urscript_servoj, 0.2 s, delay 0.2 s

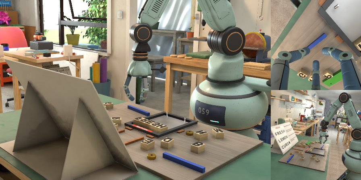R joints 24 19 127 7 27 -41, 338 -154 77, 1 0 -100, 98 20 1, 34, tips 0 -25 147, 21 13 146, -21 13 146. Torso joints 290. Base. Camera 1264 735 412, -69 -68 -23, -70 71 2
servoj([0.4147, 0.3371, 2.2177, 0.1187, 0.4727, -0.7237])
rq_move(195)
set_thumb([0.000, -0.025, 0.147])
set_index([0.021, 0.013, 0.146])
set_middle([-0.021, 0.013, 0.146])
set_torso([0.290])
set_base([0.000, 0.000, 0.0000])

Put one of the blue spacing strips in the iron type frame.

servoj([0.4631, 0.3417, 2.2515, 0.1047, 0.4379, -0.4301])
rq_move(194)
set_index([0.022, 0.013, 0.147])
set_middle([-0.022, 0.013, 0.146])
